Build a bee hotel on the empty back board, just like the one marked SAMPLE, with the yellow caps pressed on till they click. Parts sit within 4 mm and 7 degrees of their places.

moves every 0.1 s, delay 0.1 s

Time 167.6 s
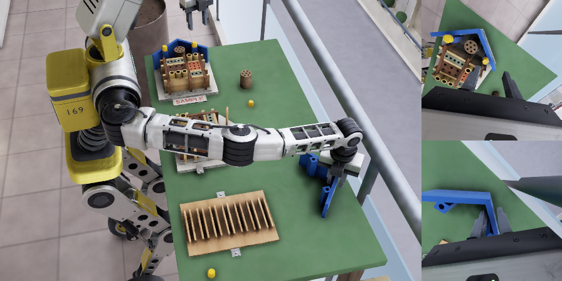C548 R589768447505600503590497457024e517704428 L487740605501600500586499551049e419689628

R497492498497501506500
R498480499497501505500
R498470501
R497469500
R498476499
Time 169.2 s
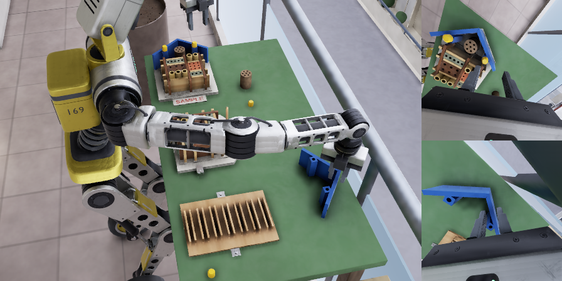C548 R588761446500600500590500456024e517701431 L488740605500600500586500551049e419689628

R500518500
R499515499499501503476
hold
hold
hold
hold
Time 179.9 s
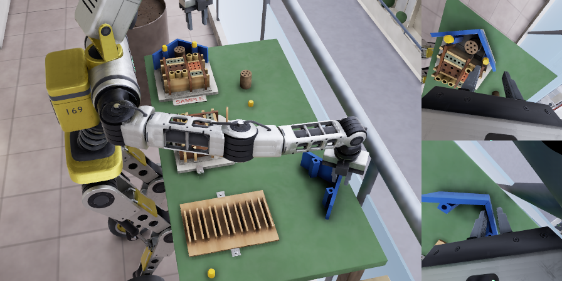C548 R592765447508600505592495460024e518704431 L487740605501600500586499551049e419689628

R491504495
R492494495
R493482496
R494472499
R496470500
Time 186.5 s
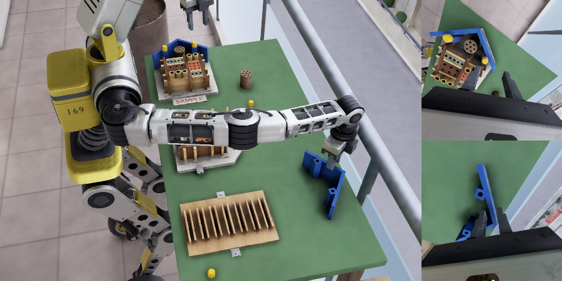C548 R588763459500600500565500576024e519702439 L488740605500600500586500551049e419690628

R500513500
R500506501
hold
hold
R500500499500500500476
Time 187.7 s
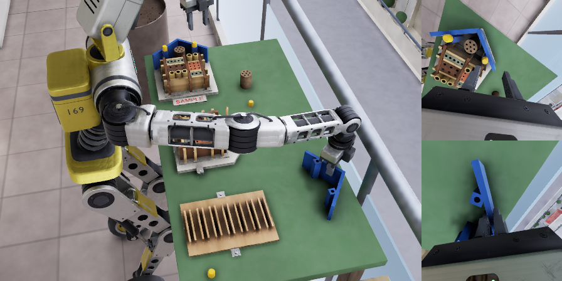C548 R588769459500600500565500576010e519706440 L488740605500600500586500551049e419690628

R486479512
R475481520
R467482526
R461483531
R457483534500501501500
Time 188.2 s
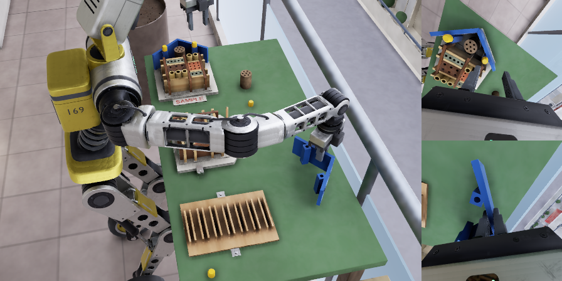C548 R578760467501600500565500576010e517697429 L488740605500600500586500551049e419690628

R456483535
R456483536e497484499
R457483536
R457483536500501500500
R457483535
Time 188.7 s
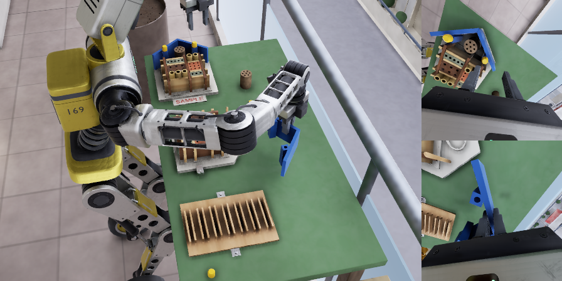C548 R554751486500600500566500576010e515689426 L488740605500600500586500551049e419689628

R457483534
R458483534
R461487532500501501500
R466493528e501490520
R475499521e500492515
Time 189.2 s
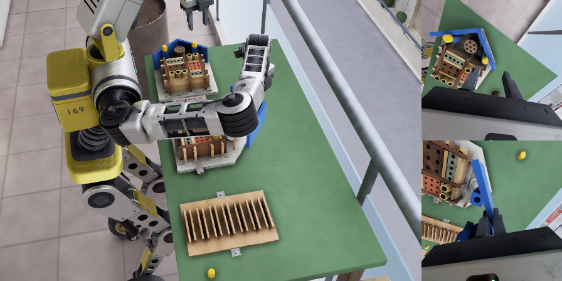C548 R531742505501600500567500574010e515683435 L488740605500600500586500551049e419689628

R484503513
R492506506
R497507502
R500506500
R500503500
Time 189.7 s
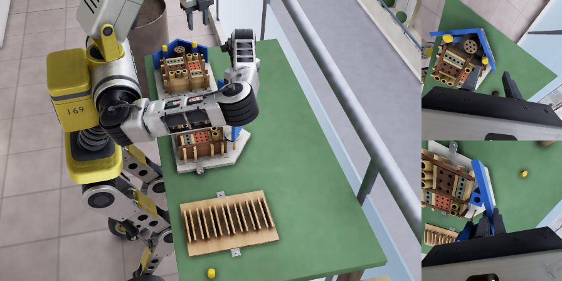C548 R522744511500600500567500574010e516682440 L488740605500600500586500551049e419689628

R500501500
hold
R500500500
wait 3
R500503500
R500508500
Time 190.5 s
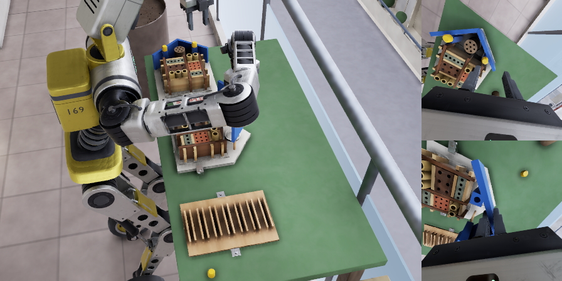C548 R523745511500600500567500574010e516682440 L488740605500600500586500551049e419689628

R500513500
R500517500
R499523500
R499527500
R500528500
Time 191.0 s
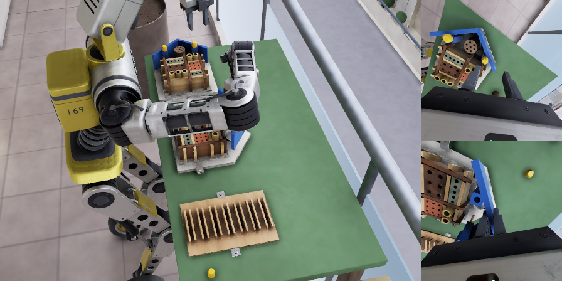C548 R522755511500600500567500574010e517686441 L488740605500600500586500551049e419689628

R500527500
R500521500
R500514500
R500507500
hold
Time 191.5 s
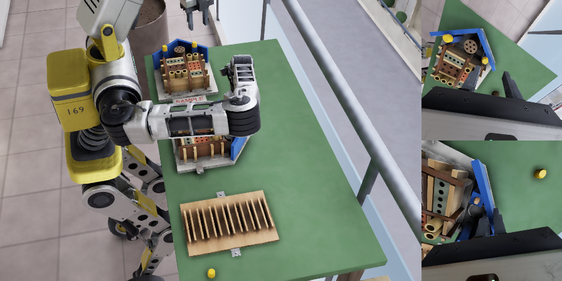C548 R522766511500600500567500574010e518693442 L488740605500600500586500551049e419689628

hold
R500500500500500500510 L507502494500497500500
R500499500500500500509 L516504486500493500503
R500490500 L528509476500489500500
R501478499 L538514467500484500500
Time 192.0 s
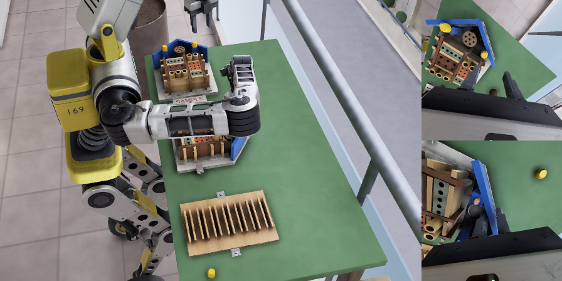C548 R522766511500600500567500574019e518693442 L493741601500600500582500558052e423687628

R502463495e495479491 L543516463500482500500e554483480
R503454488500500500506 L545517462500482500500e554486476
R507459472 L544517462500481499500e553493472
R511471455500500500505 L544517461499481499503
R514484445 L542516463500483499500
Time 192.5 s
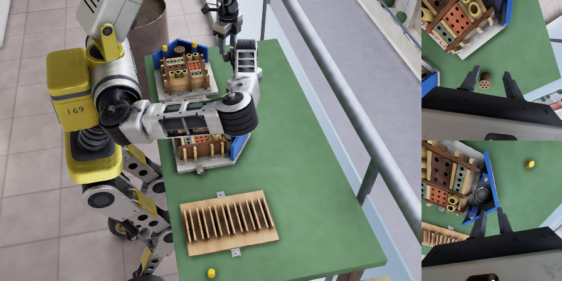C548 R525746502501600500567500574030e515683434 L516751581500600500557500582053e452680616

R515492442500500500505 L538515468500485499500
R515495442 L525515479500489499500
R515495442499500501505e476506457 L512514490
R514496442e475506462 L504508498500498499500
R515496442499500500505
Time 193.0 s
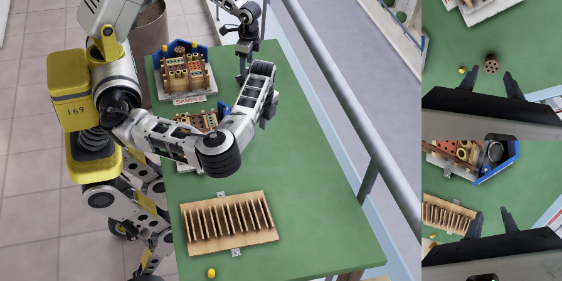C548 R533741470500600501567500574040e504686407 L530759569500600500540500592055e470684603

R515496442
R515496442500501500504
R514496446
R513497451499500500500
R509500466
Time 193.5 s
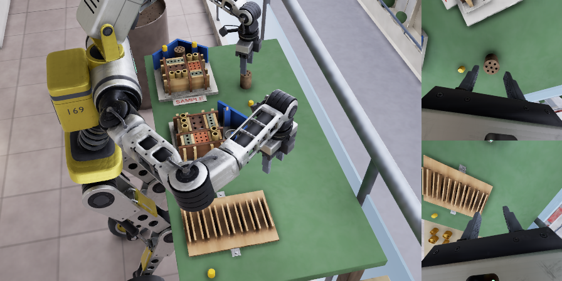C548 R541739439500600501567499574049e490692390 L531759569500600500539500592055e470684603

R505504482
R502504493
hold
hold
hold
L500510500
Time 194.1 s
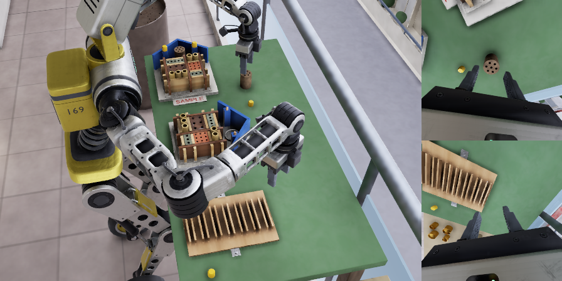C548 R543740431500600500567500574049e487694387 L531759569500600500539500592055e470684603

L500519500
L500520500
L500515499
L500509500
L500503500
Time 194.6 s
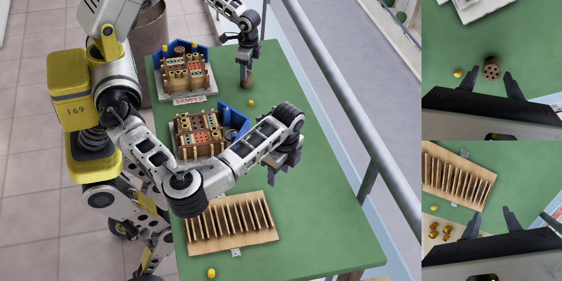C548 R543740432500600500567500574049e487694387 L531766569500600500539500592055e472688603

hold
L500500500500500500460
L500500500500500500460
L500500500500500500460
L500500500500500500490
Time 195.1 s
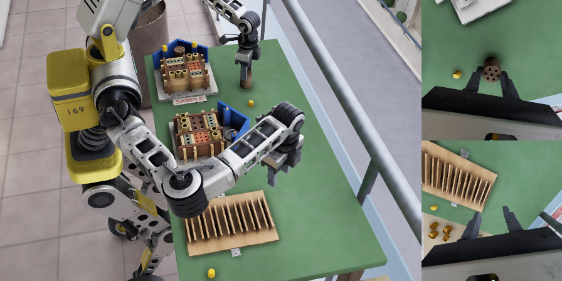C548 R543740432500600500567500574049e487694387 L531767569500600500539500592039e472688603

L500500500500500500490
L500500500500500500490
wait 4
L500490500
L499479498
L498466490500497500500e496481497
L496458479500494500500e498476492
L492463464500491501500e502477485
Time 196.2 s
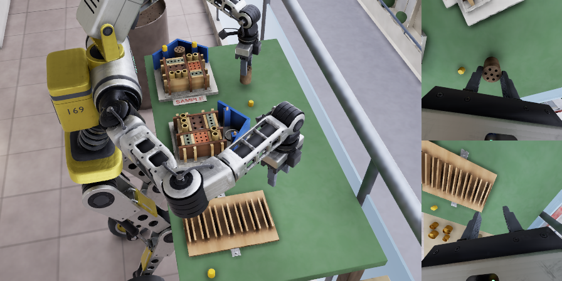C548 R543740432500600500567500574049e487694387 L530758567501600500538500593039e471683603

L489475452500488501500e507480479
L488482446500486500500e510483474
L488486444500485500500e511484471
L488488444499485500500e511486468
L488488444499485500500
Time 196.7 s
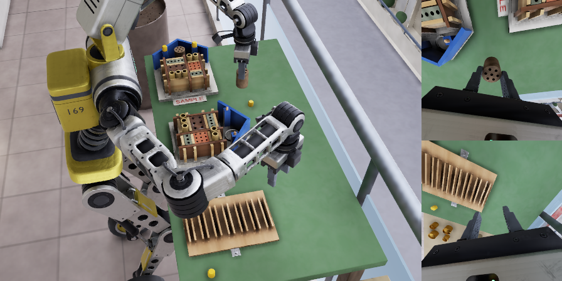C548 R543740432500600500567500574049e487694387 L525744541500600501515499599039e475673590

L487489445500485500500
L488491446500486500500
L489500451499487500500
L491510458499489500500
L494521472500493500500
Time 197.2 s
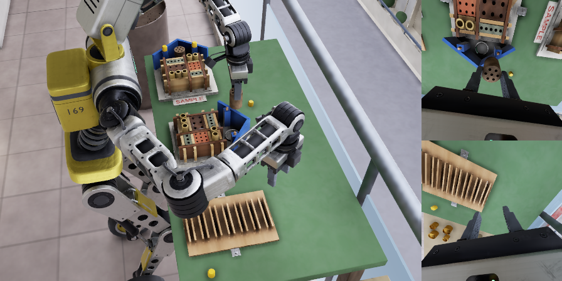C548 R543740432500600500567500574049e487694387 L518740511500600500488500599039e480667569

L497529486500496500500
L499531496
L500530500
L500524500
L500516500
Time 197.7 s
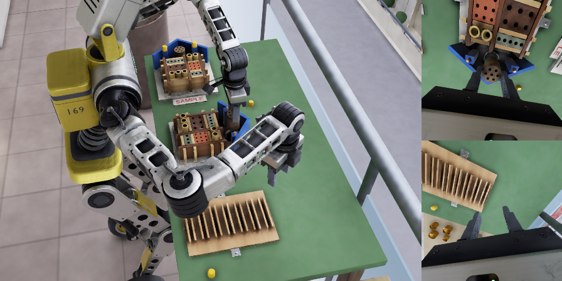C548 R543740432500600500567500574049e487694387 L517755503500600500480500598039e484673562

L500509500
L500504500
hold
hold
hold
hold
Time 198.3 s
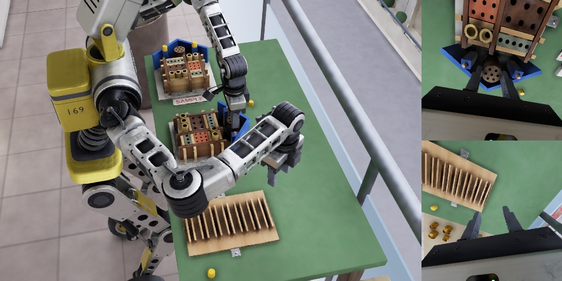C548 R543740432500600500567500574049e487694387 L517760503500600500480500598039e485676561

hold
L500505501
L500509501
L500510500
L500509499
L500505500
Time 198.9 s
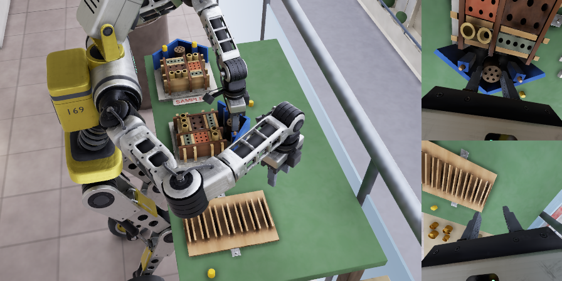C548 R543740432500600500567500574049e487694387 L517763503500600500480500598039e486677561

hold
hold
L500500500
L500501500500500500510
hold
L500498500
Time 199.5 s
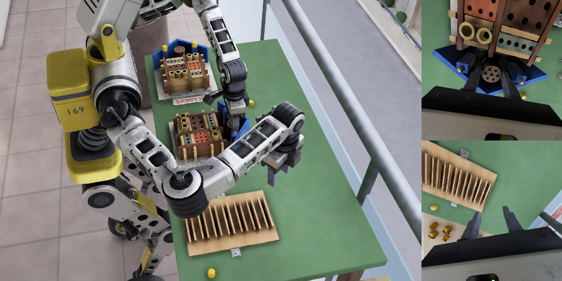C548 R543740432500600500567500574049e487694387 L517764503500600500480500598044e486678561

L500488500
L501478502500500500497e494486504
L506468514
L512466528500500500495
L519483543
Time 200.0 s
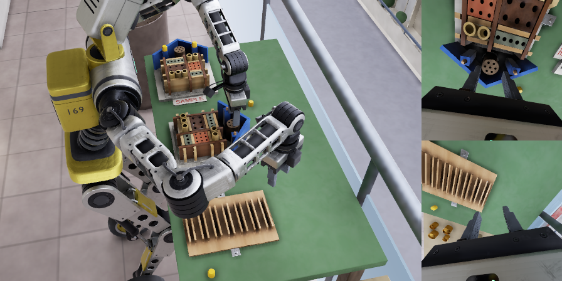C548 R543740431500600500567500574049e487694387 L518755506500600500480500598046e484673563

L524504552500500500495
L525516556
L523520554500501500496
L520527546
L515532535
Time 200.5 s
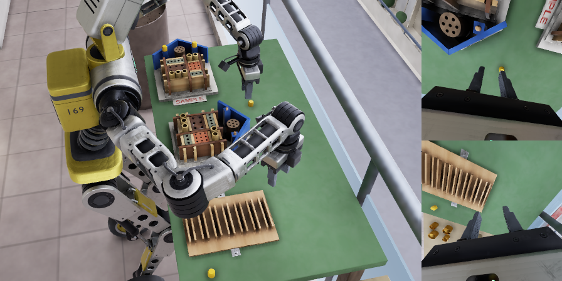C548 R543740432500600500567500574049e487694387 L530756533500600500481500598032e481677581

L509528519
L503521506
L500511500
L500503500
L500500500
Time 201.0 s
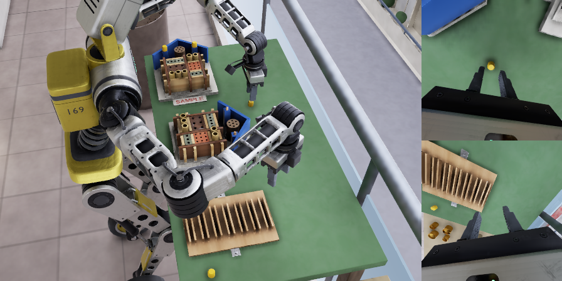C548 R543740432500600500567500574049e487694387 L534769543500600500481500598032e482685585

hold
hold
L500510499
L500520499
L500521500
L500516500
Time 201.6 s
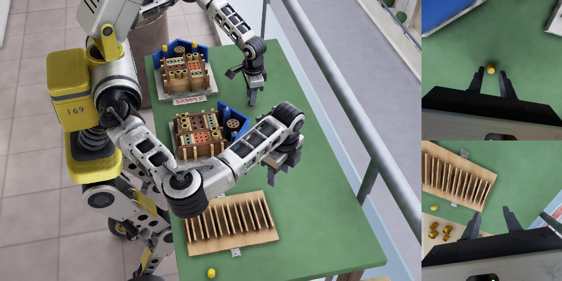C548 R543740432500600500567500574049e487694387 L534775543500600500481500598032e483688584

L500508500
hold
L500500500
L500500500500500500467
hold
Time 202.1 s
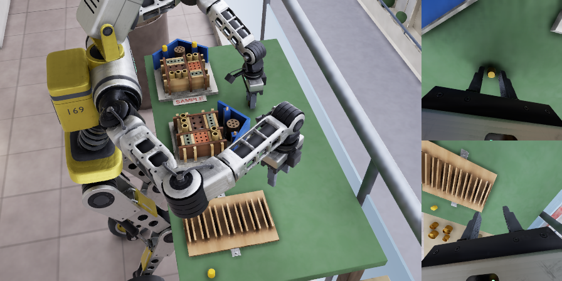C548 R543740432500600500567500574049e487694387 L534778543500600500481500598030e484690584

hold
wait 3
L499489499e498490499
L496477495
L486468482
L475463470
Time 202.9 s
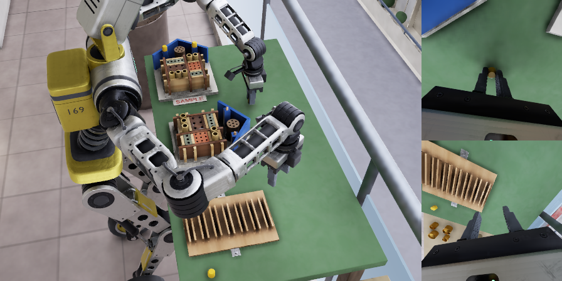C548 R543740432500600500567500574049e487694387 L533773542500600500481500598018e483686584

L469461463
L468463461
L468467462
L471475465
L482492478
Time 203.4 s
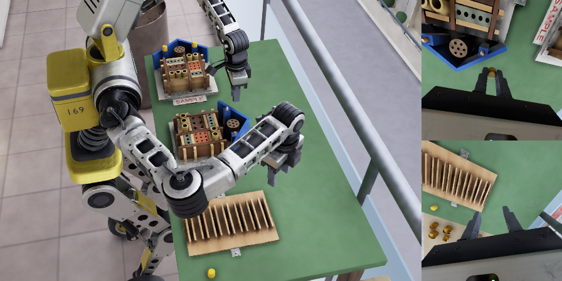C548 R543740432500600500567500574049e487694387 L517753522501600500481500598018e479671578

L493507491
L498510498
L500506500
hold
L500501500
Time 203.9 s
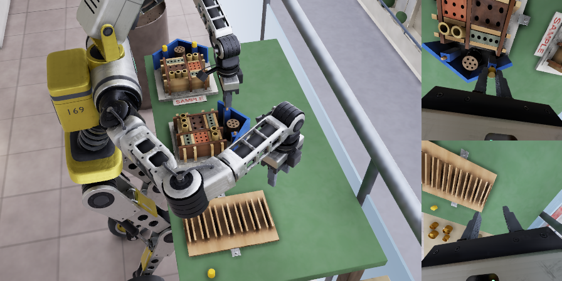C548 R543740432500600500567500574049e487694387 L512753516500600500481500598018e480670574

hold
hold
hold
L500504500
L500507500
L500509500
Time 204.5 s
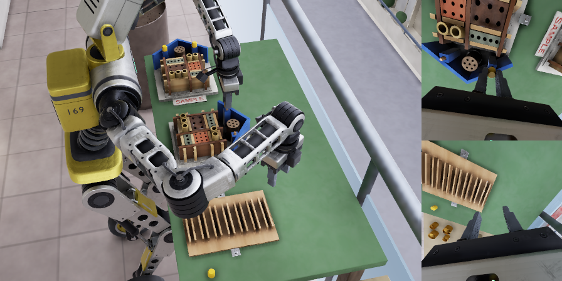C548 R543740432500600500567500574049e487694387 L512754516500600500481500598018e480670574

L500508500
L500505500
hold
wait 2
L500503500
L500505500
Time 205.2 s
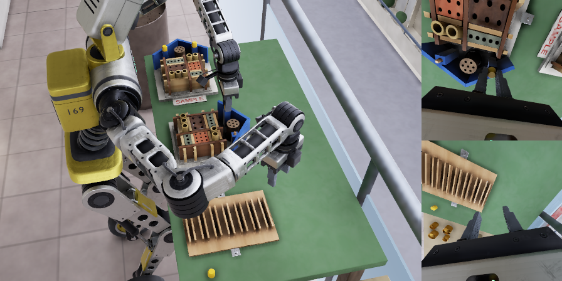C548 R543740432500600500567500574049e487694387 L512757516500600500481500598018e481671574

L500507500
L500509500
L500509500
hold
hold
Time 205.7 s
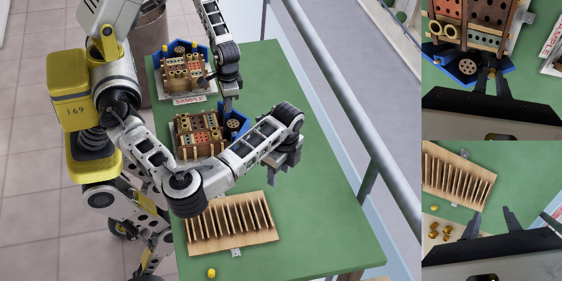C548 R543740432500600500567500574049e487694387 L512758516501600500481500598019e481672574

hold
L500502500
L500500500
L500499500
L500498500
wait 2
R494502494500501500500 L500499500
R486506486500503500497 L500500500500499500510
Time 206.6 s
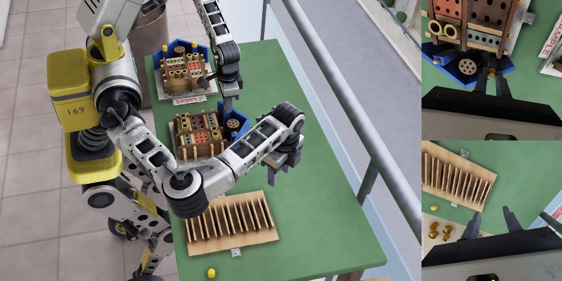C548 R543740432500600500567500574049e487694387 L512758516500600500481500598018e481672574

R476513474500506500500
R468519465500508500497 L500499500
R463522460500509500500 L499491501
R462523459500509500497 L498483504
R462522460500509500500e448525488 L495480520e487486518
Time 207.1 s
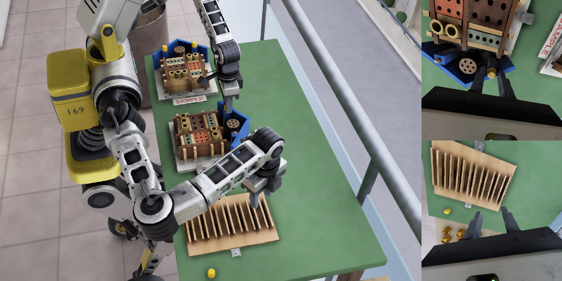C548 R529748416500600500576500566043e469703377 L512757516500600500480500598028e481671574

R462522460500509501497e448526494 L491480537500501500506e479485533
R462522461500509501500e448524499 L487485549e474490542
R462523461499509500497e449520503 L486491554500500501503e471495545
R465522462499509500500e452514506 L486494556
R469520466500508500500e460510508 L486494556500500500503
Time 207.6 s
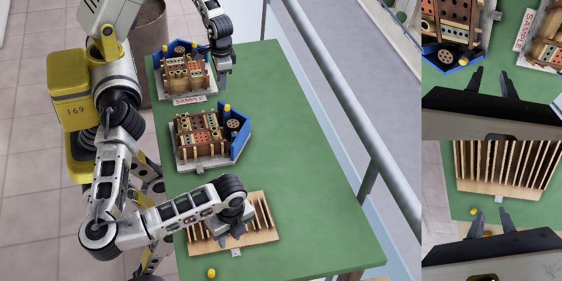C548 R508761394501600500586499551034e439716374 L507748537500600500481500598037e469665592

R480517478500505501500e476507506 L486493556
R491515491e490504503 L485493555501500501503
R498509497499501500500 L486494555501500501500e460520537
L486493556501500500503e458527536
L486493557e458529531
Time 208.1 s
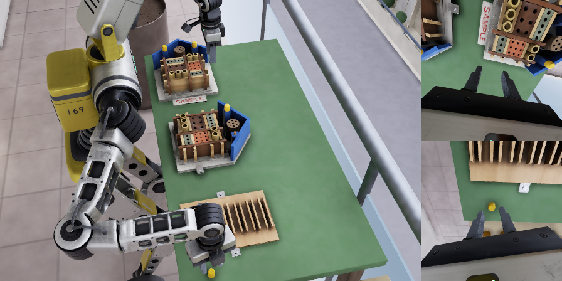C548 R499769383500600500590500544034e427720377 L499744565500600499481501598043e447671615

L487493556501500500503
L487494553
L488494547
L492497534
L496499520
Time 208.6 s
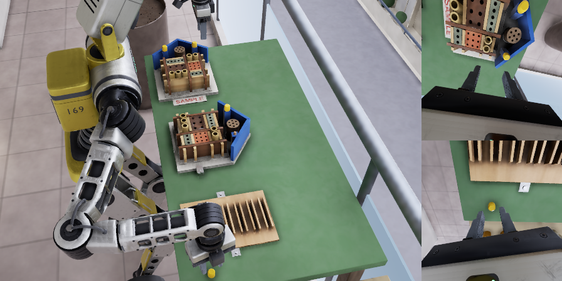C548 R499769383500600500590500544034e427719377 L491740597501600499481501598049e425684627

L499499509
L500499503
hold
L500500500
R500502500
R500510500
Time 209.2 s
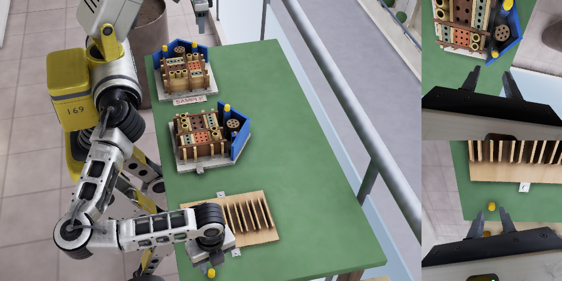C548 R499769383500600500590500544034e427719377 L490740602501600500481500598049e422686628

R500519500
R500520500e500504501
R500516500
R500509500
hold
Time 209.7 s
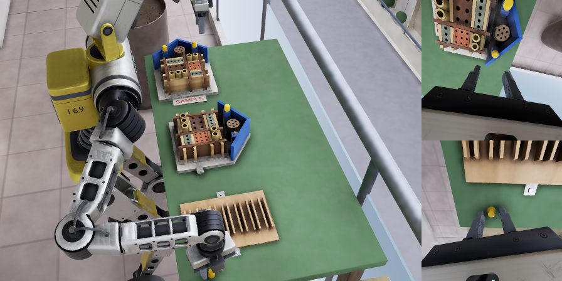C548 R499777383500600500590500544034e427720377 L490740602501600500481500598049e422686628

hold
R500499500500500500466
hold
hold
hold
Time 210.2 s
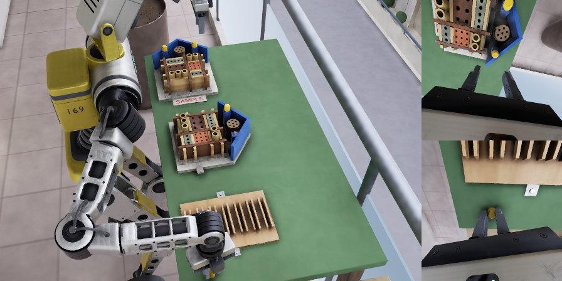C548 R499778383500600500590500544018e427720377 L490740602501600500481500598049e422686628

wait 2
R500491503
R501482509
R505482528500502500500e510498497
R509484547500504500500e521498495
R511485556500504500500e531495494
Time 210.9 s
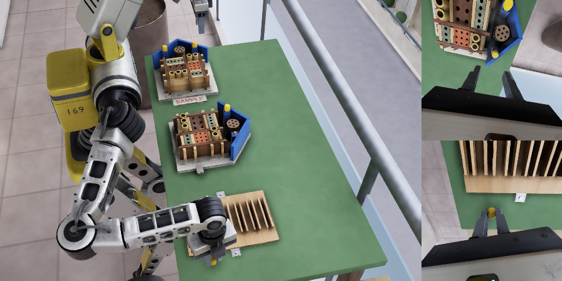C548 R501771392500600500591500542018e429719377 L490740602501600500481500598049e422686628

R511487558501504500500e538490494
R510488559501504500500e545485495
R511487559501504500500e554480499
R511487559501504500500
R511487559501504500500
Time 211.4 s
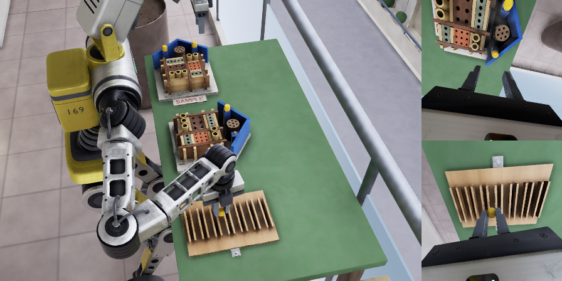C548 R506764425500600499594500535018e452712374 L490740602501600500481500598049e422687628

R511487559501504500500
R511487560501504500500
R511487560501504500500e560465535
R511487559501505500500e554467542
R512486559501505500500e548471548
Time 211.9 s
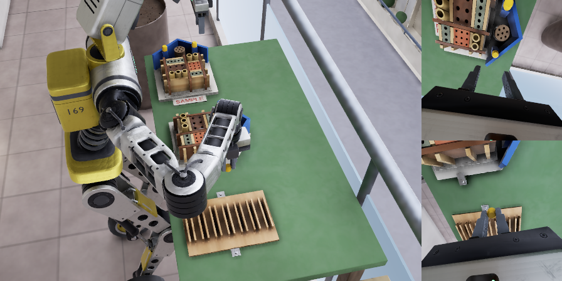C548 R511757454500600499596500528018e487694387 L490740602500600500481500598049e422686628

R511487559501504500500e541476551
R511489557501504500500e534482552
R510491551502503500500e525488546
R507499533502502500500
R504506515
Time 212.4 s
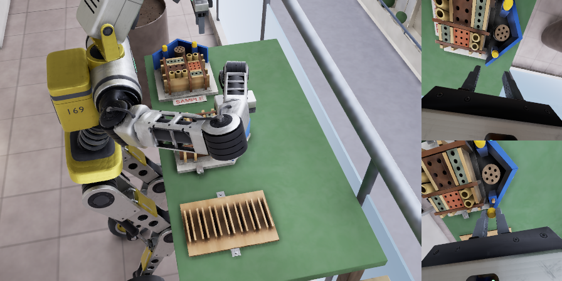C548 R517751486500600499598500520018e508682415 L490740602500600500481500598049e422686628

R502506505
R501504502500500500500
hold
hold
hold
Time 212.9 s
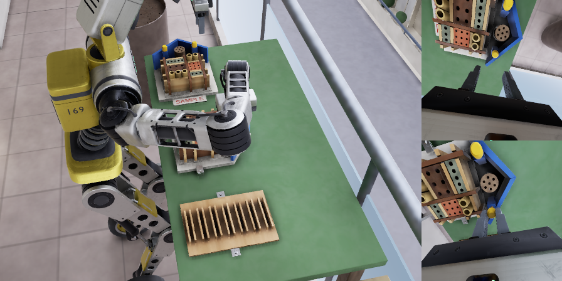C548 R517753489500600500598500519018e510682419 L490740602501600500481500598049e422686628

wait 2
R500503500
R500507500
R500509500
R501508500
R500505500
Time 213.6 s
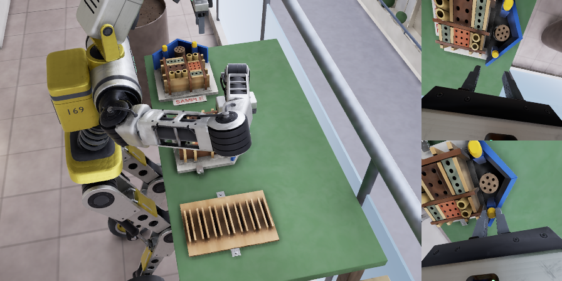C548 R518756489500600500598500519018e511684419 L490740602501600500481500598049e422687628

R500502500
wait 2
R500502500
R500505500
R500507500
R500509500
hold
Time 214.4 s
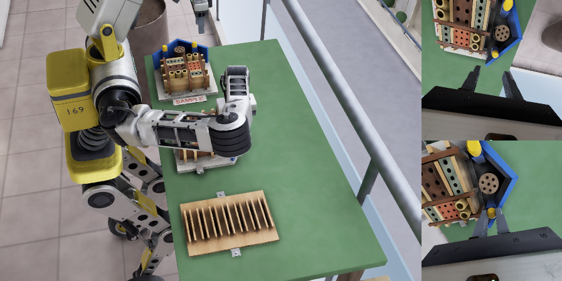C548 R518758489500600500598500519018e511685419 L489740602501600500481500598049e422686628

hold
hold
R500503500
R500500500
R500499500
R500498500
